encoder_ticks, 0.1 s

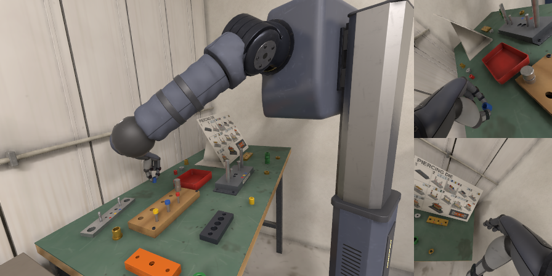R joints 37 126 -38 126 107 -42 15, 378 -447 1212, 0 0 -100, 100 0 0, 96, tips 15 -12 123, 21 106 124, 4 106 125, -13 107 122, -28 104 102. L joints 34 48 -41 74 92 -66 -69, 535 312 881, 0 0 -100, -32 95 0, 4, tips 15 -32 124, 16 -58 126, 6 -44 64, -10 -41 57, -21 -41 52. Torso joints 808. Base. Camera -240 598 1206, 78 -59 -21, -62 -78 -8
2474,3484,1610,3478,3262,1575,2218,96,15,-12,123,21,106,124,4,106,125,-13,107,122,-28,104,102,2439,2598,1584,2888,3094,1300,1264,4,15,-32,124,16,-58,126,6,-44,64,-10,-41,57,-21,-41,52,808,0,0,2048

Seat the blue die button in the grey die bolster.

2474,3484,1609,3477,3262,1575,2218,96,15,-12,123,21,106,124,4,106,125,-13,107,122,-28,104,102,2402,2646,1584,3057,3029,1365,1476,0,17,-48,119,19,-42,119,6,-45,63,-10,-41,57,-21,-41,51,808,0,0,2048
